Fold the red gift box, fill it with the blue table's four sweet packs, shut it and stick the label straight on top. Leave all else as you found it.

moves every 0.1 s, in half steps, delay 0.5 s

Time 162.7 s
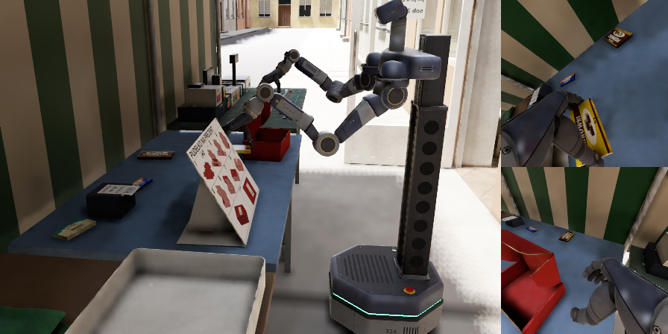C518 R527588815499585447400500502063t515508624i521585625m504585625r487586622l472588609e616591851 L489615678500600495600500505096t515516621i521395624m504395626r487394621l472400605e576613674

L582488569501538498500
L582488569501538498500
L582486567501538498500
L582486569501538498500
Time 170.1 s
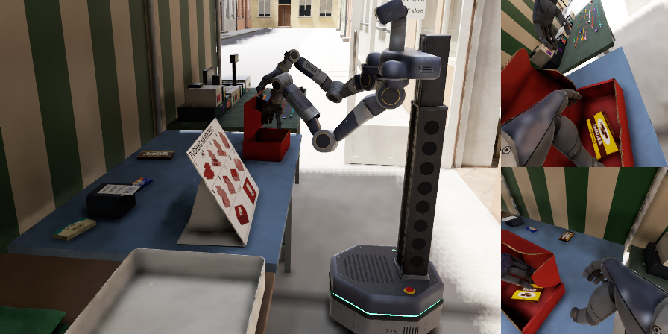C518 R527588815499585447400500502063t515508624i521585625m504585625r487586622l472588609e616591851 L529613754495600499528500404096t515523617i521383617m504383619r487382615l472387596e578615693

Ll500503502
hold
L505496493
L511486474
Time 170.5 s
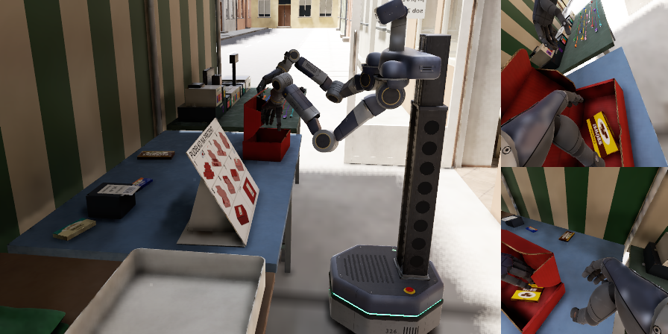C518 R527588815499585447400500502063t515508624i521585625m504585625r487586622l472588609e616591851 L529613754495600499528500404096t516515622i521393624m504391624r487389619l472392600e578615693

L520474454
L528464433
L530458420500498500500e493498459
L526460409e488490432
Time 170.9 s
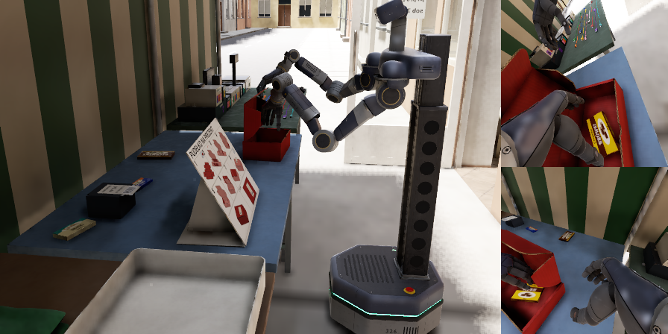C518 R527588815499585447400500502063t515508624i521585625m504585625r487586622l472588609e616591851 L530613753495600499528500404096t515512623i521394624m504393625r487393621l472396602e578615693

L519464405e486482412
L505476402501498498500e491478404
L488490402501496498500e501478401
L466508410500496500500e510478404
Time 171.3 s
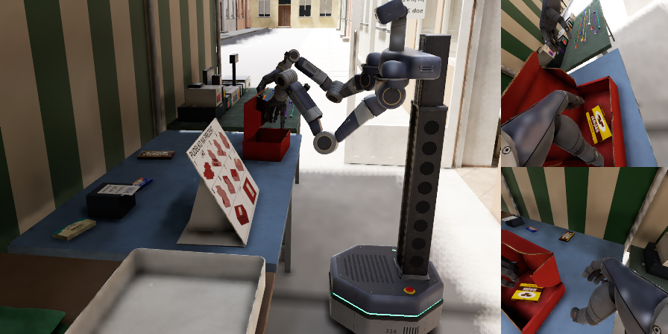C518 R527588815499585447400500502063t515508624i521585625m504585625r487586622l472588609e616591851 L535606740494600499529501404096t515512623i521394624m504393625r487393621l472396602e578615687

L449526423500496500500e515478414
L435540439501494498500e515484440
L428548451500494500500e507490473
L425554465499496502500e499496496
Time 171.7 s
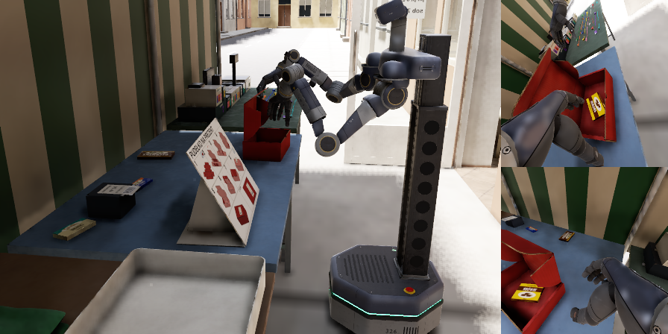C518 R527588815499585447400500502063t515508624i521585625m504585625r487586622l472588609e616592851 L534601717495600499531501405096t515512623i521394624m504393625r487393621l472396602e577612667

L425558473499496502500
L424558475500496500500
L426554476499496502500
L437546480499496502500
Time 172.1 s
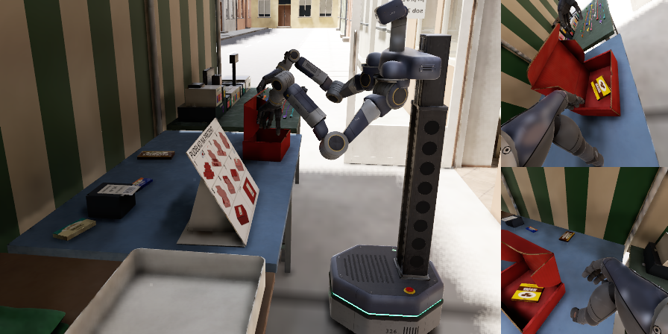C518 R527588815499585447400500502063t515508624i521585625m504585625r487586622l472588609e616591851 L521609706495600499534501406096t515512623i521394624m504393625r487393621l472396602e580608653

L450536485499496502500
L462528489
L474520491
L487510495
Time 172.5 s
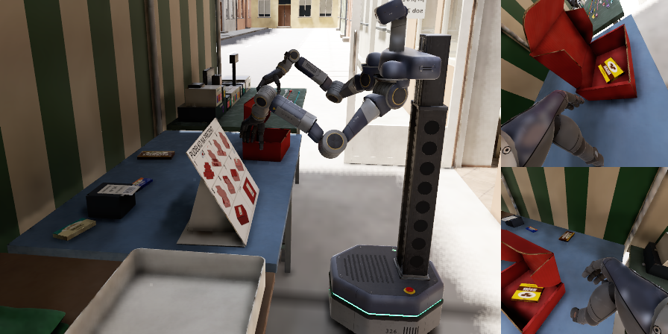C518 R527588815499585447400500502063t515508624i521585625m504585625r487586622l472588609e616592851 L504622700496600499537500407096t515512623i521394624m504393625r487393621l472396602e577607655

hold
hold
L503498499
hold
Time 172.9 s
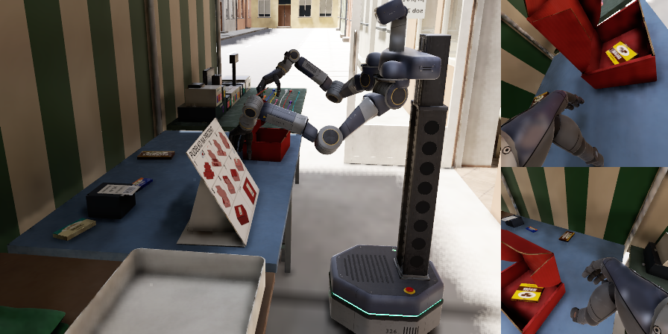C518 R527588815499585447400500502063t515508624i521585625m504585625r487586622l472588609e616591851 L495629697496600498538500408096t515512623i521394624m504393625r487393621l472396602e575604657

B504503497
B511508492
B520513486
B527518481
B534523476
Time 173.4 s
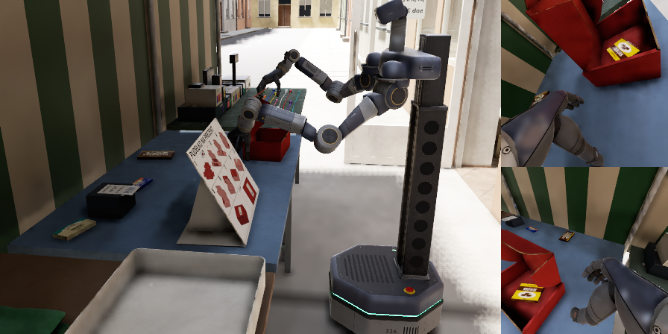C518 R527588815499585447400500502063t515508624i521585625m504585625r487586622l472588609e616591851 L494629697495600498538500408096t515512623i521394624m504393625r487393621l472396602e574604658

B541527471
B546530467
B550533465
B553535463
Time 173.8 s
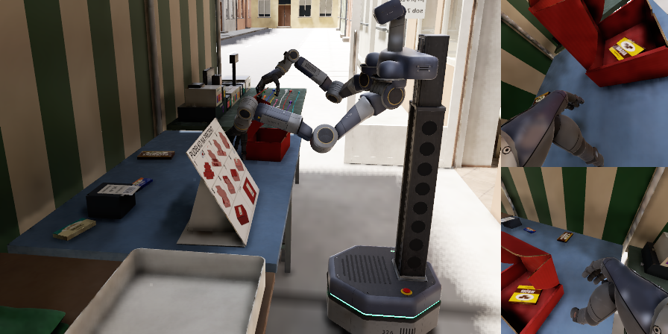C518 R522588816497585447400500506063t515508624i521585625m504585625r487586622l472588609e612591848 L485629699495600498535500406096t515512623i521394624m504393625r487393621l472396602e563603657

B555536461
B556536460
B555535461
B553534462
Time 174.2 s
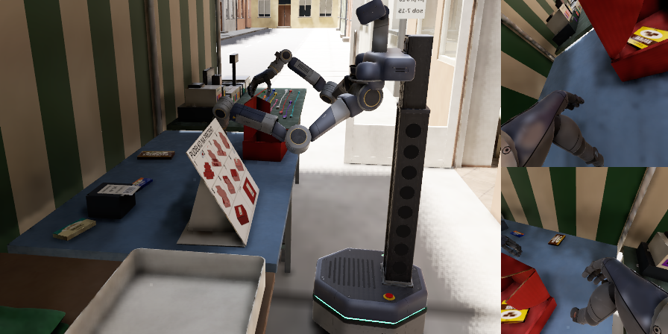C518 R511588818492585448401500515063t515508624i521585625m504585625r487586622l472588609e602591842 L465629705495600499527500404096t515512623i521394624m504393625r487393621l472396602e535603656

B551533464
B547531467
L503498499500498500500 B541528471
B535524475
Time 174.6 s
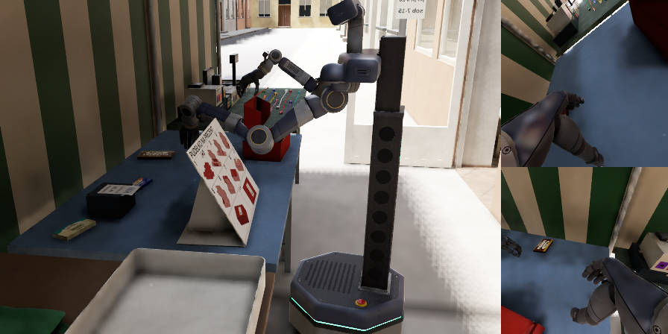C518 R496588822486585449404500526063t515508624i521585625m504585625r487586622l472588609e590591835 L436629716495600499515500401096t515512623i521394624m504393625r487393621l472396602e500604659

B529519479
B521514484
B513509490
B506504496
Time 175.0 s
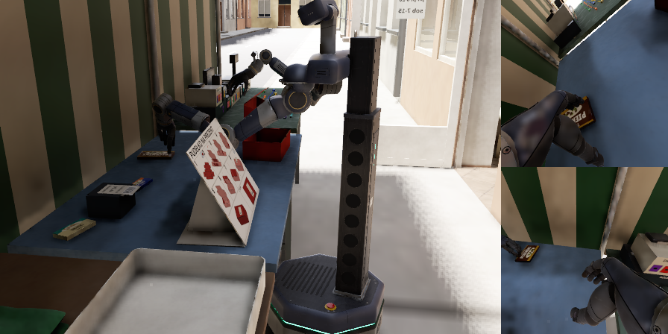C518 R482588829481585451407500537063t515508624i521585625m504585625r487586622l472588609e578592831 L410630730495600500504500400096t515512623i521394624m504393625r487393621l472396602e471604665

hold
hold
hold
hold
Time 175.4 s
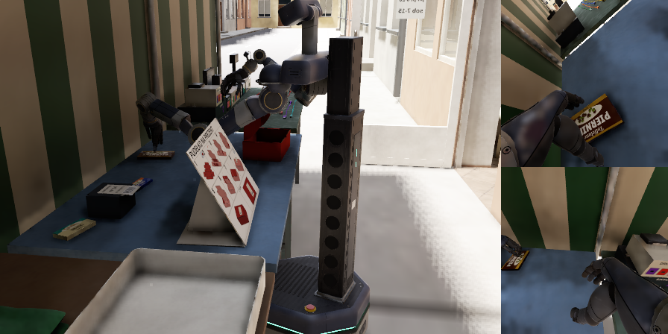C518 R477588832478585452409500542063t515508624i521585625m504585625r487586622l472588609e573592830 L400630737495600500499500400096t515512623i521394624m504393625r487393621l472396602e458604669

hold
hold
R503498499
hold
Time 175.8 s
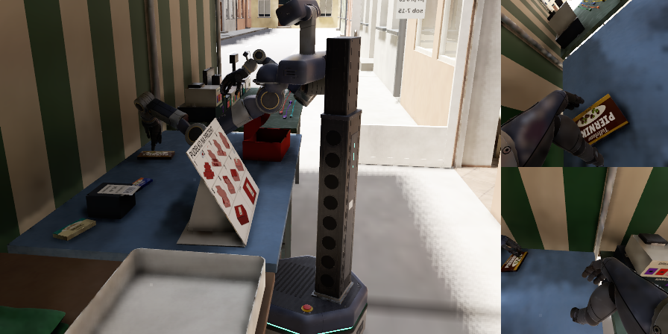C518 R477588832478585452409500542063t515508624i521585625m504585625r487586622l472588609e573592830 L400629737495600500499500400096t515512623i521394624m504393625r487393621l472396602e457604669

hold
L507500515500502500500
L510500531500504500500
L508498524
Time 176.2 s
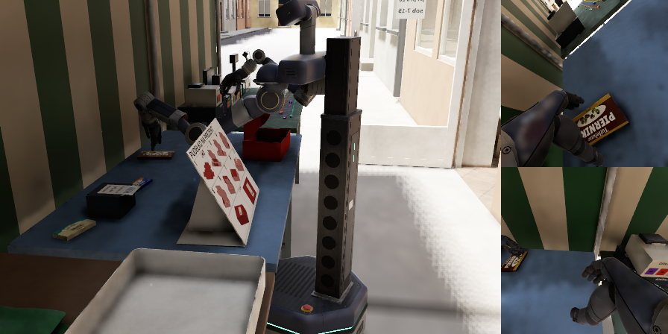C518 R476588832478585452409500542063t515508624i521585625m504585625r487586622l472588609e573591830 L400629737495600500499500400096t515512623i521394624m504393625r487393621l472396602e457604669

hold
hold
hold
hold
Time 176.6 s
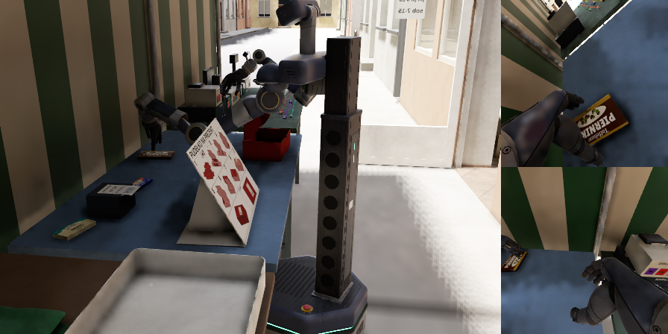C518 R476588832478585452409500542063t515508624i521585625m504585625r487586622l472588609e573591830 L400629740495600500498500400096t515512623i521394624m504393625r487393621l472396602e457603671

L497520497m500501500
L493542495500498500500
L495546496
L499538497
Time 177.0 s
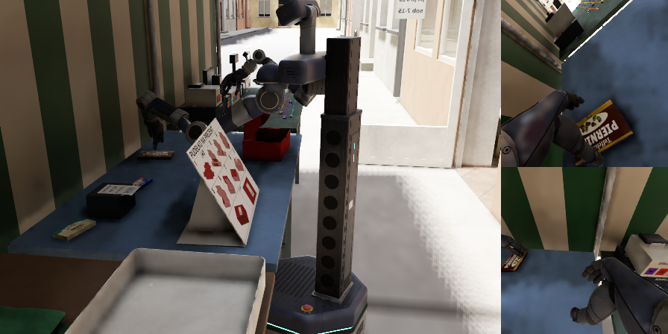C518 R476588833478585452409500542063t515508624i521585625m504585625r487586622l472588609e573591830 L401629742495600500497500400096t515512623i521394624m504393625r487393621l472396602e457603672

L501528498
L501520498
L501510498
hold
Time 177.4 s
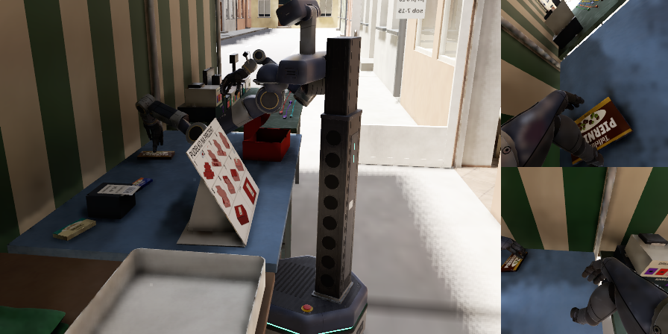C518 R476588833478585452409500542063t515508624i521585625m504585625r487586622l472588609e573592830 L400636742495600500498500400096t515512623i521394624m504394625r487393621l472396602e458605672

hold
Lt500491501i500505501m500506500r500506500l500503502
hold
Lt500492501i500506501m500506500r500506500l500503502
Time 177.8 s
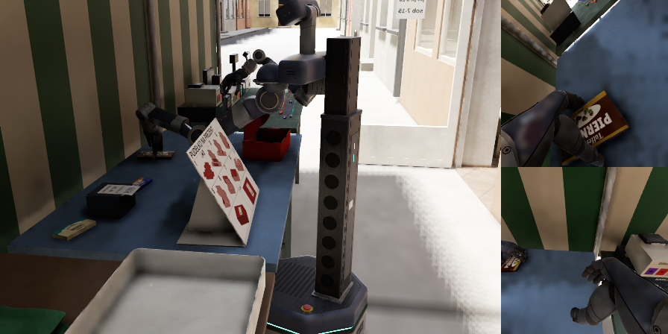C518 R477588833478585452409500542063t515508624i521585625m504585625r487586622l472588609e573591830 L400641742495600500498500400096t515512623i521394624m504394625r487393621l472396602e459607672

Lt499494500i500506500m500506500r500506500l500504502
Lt499494500i500505500m500506500r500506500
Lt499500500i500504500m500506500r500506500
Lt500496500i500501500m500501500r500501500l500505502
Lt500490501i500502501r500501500l500506502
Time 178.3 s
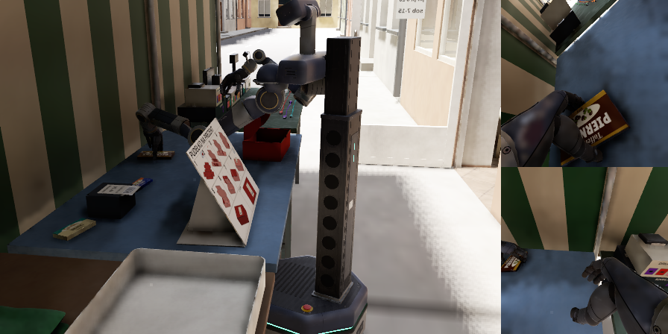C518 R476588833478585452409500542063t515508624i521585625m504585625r487586622l472588609e573592830 L399641742495600500498500400090t516504624i521399625m504399625r487399621l472398604e459607672

Lt501484501i500504501m500501500r500501500l500504502
Lt500486501i500506501m500503500
L503500499i500507501m500505501r500503501l500501501
hold
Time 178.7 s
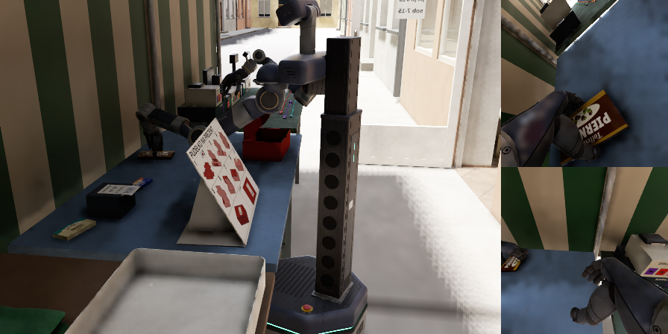C518 R476588833478585452409500542063t515508624i521585625m504585625r487586622l472588609e573592830 L399641742495600500498500400083t515503624i521405625m504405625r487405621l472402606e459607672

hold
Lr500502500
hold
L501492498
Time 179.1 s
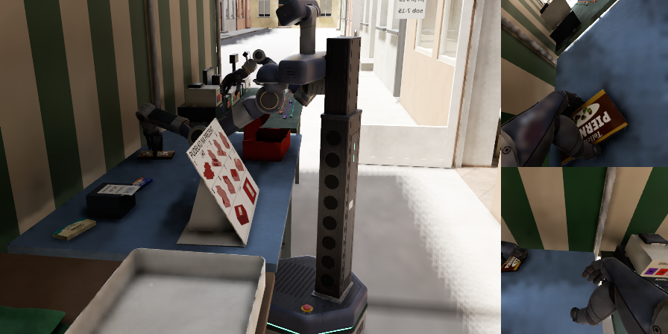C518 R476588833478585452409500542063t515508624i521585625m504585625r487586622l472588609e573591830 L400641742495600500498500400080t516499624i521404626m504404625r487404621l472407608e459607672

L501480498
L501462498
L503450499
L503436499
L503422499
L501418498t498488501m501504500r501502500
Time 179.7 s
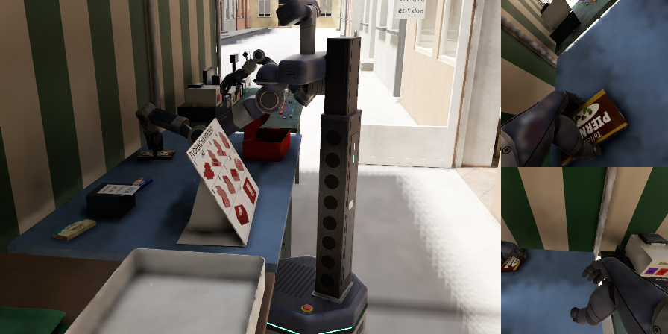C518 R476588833478585452409500542063t515508624i521585625m504585625r487586622l472588609e573592830 L399640742495600500498500400080t516499624i521404626m504404626r487404621l472408608e459606672

L501424498e482460502
L503446499e487468500
L503474497
hold
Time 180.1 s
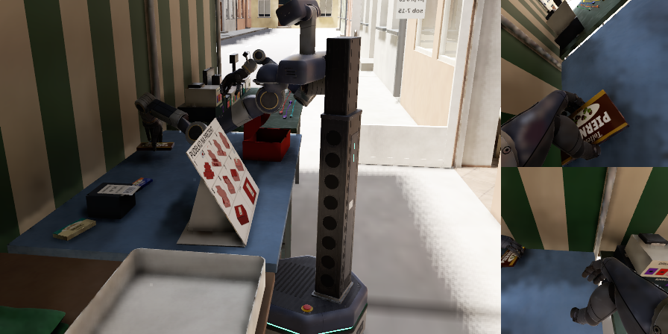C518 R476588833478585452409500542063t515508624i521585625m504585625r487586622l472588609e573591830 L399626742495600500498500400080t516499624i521404626m504404626r487404621l472408608e456601673

hold
Lt500487500
hold
hold
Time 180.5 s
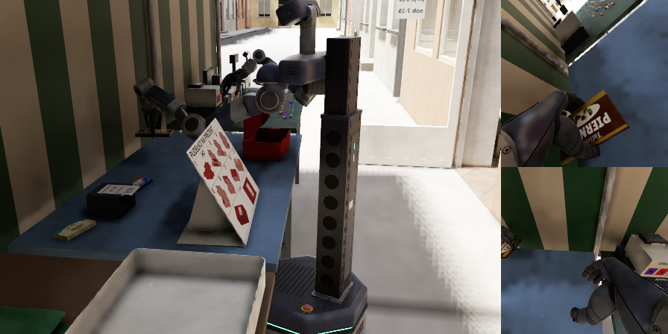C518 R477588833478585452409500542063t515508624i521585625m504585625r487586622l472588609e573591830 L400615742495600500498500400080t514499625i521405626m504404626r488404621l472408608e453595673

L503500499
hold
L503498499t501487501m500504500
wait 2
Rt500499501i500503500
Rt500489500i500514497m500508499r500504500l500501500
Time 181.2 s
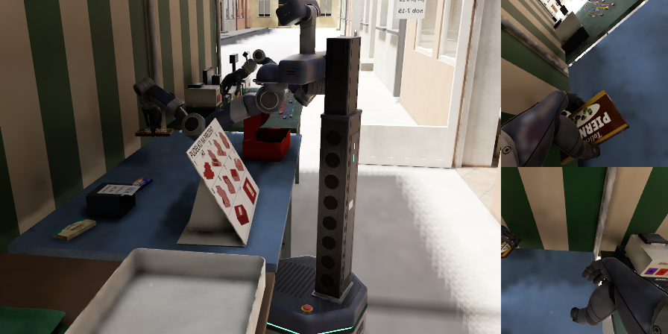C518 R476588833478585452409500542063t515508624i521585625m504585625r487586622l472588609e573591830 L400615742495600500498500400080t515499624i521405626m504404626r488404621l472408608e453596673

Rt500473495i500529491m500522495r500516497l499508497
Rt500464486i500536484m500532490r500530491l498521489
Rt500471485i500525487m500534484r501532489l498529481
Rt500483487i500515490r501527487l498525480
